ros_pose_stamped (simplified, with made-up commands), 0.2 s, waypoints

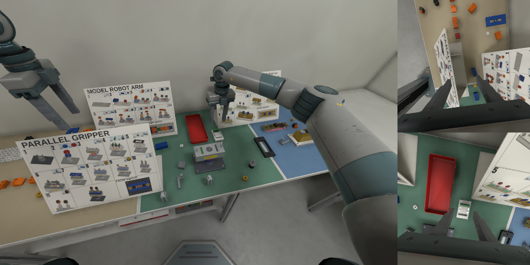R 718 -102 112, -1 0 -100, 25 -97 0, 58. L 501 439 307, 0 0 -100, 98 21 0, 76. Base. Head 0 46. Camera 137 2 615, 69 0 -72, 0 -100 0
right_pose: {position: {x: 0.7179, y: -0.1018, z: 0.1115}, orientation: {x: 0.992, y: 0.127, z: -0.005, w: 0.000}}
right_gripper: {position: 0.0580}
left_pose: {position: {x: 0.5013, y: 0.4386, z: 0.3066}, orientation: {x: 0.628, y: 0.779, z: 0.001, w: 0.001}}
left_gripper: {position: 0.0758}
base: {forward: 0.0000, left: 0.0000, turn_left: 0.000}
head: {pan: 0.000, tilt: 0.801}

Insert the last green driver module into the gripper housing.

right_pose: {position: {x: 0.7231, y: -0.1037, z: 0.1075}, orientation: {x: 0.994, y: 0.108, z: -0.002, w: 0.002}}
left_pose: {position: {x: 0.5012, y: 0.4386, z: 0.3066}, orientation: {x: 0.627, y: 0.779, z: 0.001, w: 0.000}}
